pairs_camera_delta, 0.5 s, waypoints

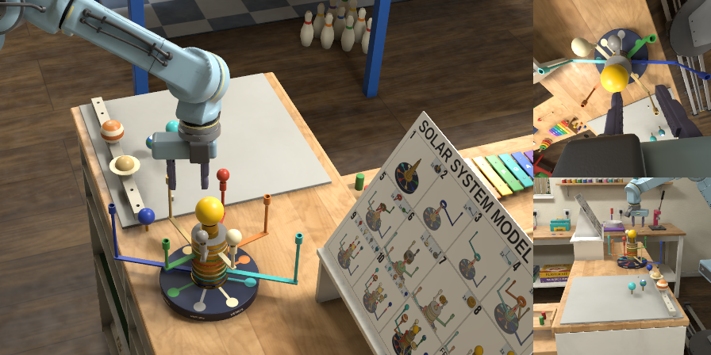R -110 6 1497, -1 85 52, -100 2 -5, 42. Base. Camera 1236, 4 -75 -66

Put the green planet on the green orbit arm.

position x=-53 y=-62 z=+171 rotation rx=+4.8 ry=-3.5 rz=-1.5
